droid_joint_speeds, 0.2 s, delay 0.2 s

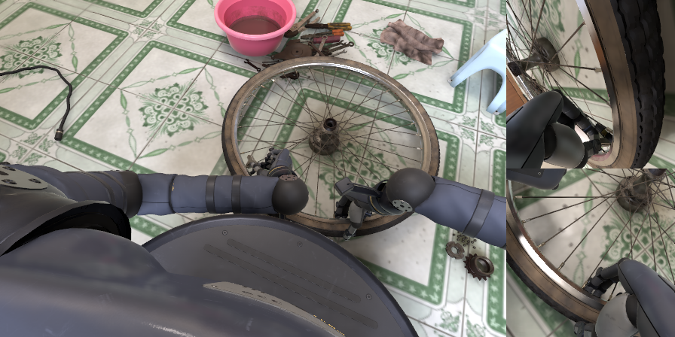R joints 63 39 -102 110 56 -60 61, 368 -92 61, -50 -3 -87, 81 35 -47, 35, tips 14 19 124, 23 69 126, 6 69 125, -10 43 56, -22 42 51. L joints 22 22 -68 107 -19 -100 -1, 429 156 72, 22 84 -50, -76 47 45, 0, tips 14 -38 124, 16 -54 125, 7 -45 62, -11 -43 56, -22 -42 51. Torso joints 10. Camera 109 26 702, 43 19 -88, 40 -92 0

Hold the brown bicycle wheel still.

[0.00, 0.00, 0.00, 0.00, 0.00, 0.00, 0.00, 0.79, 0.000, 0.000, 0.000, 0.000, 0.000, 0.000, 0.000, 0.000, 0.000, 0.000, 0.000, 0.000, 0.000, 0.000, 0.000, 0.02, 0.08, 0.26, 0.15, 0.49, 0.02, -0.20, 1.00, 0.000, 0.040, 0.025, -0.011, -0.041, 0.030, 0.000, 0.000, 0.000, 0.001, -0.004, -0.005, 0.000, 0.000, 0.000, 0.000]
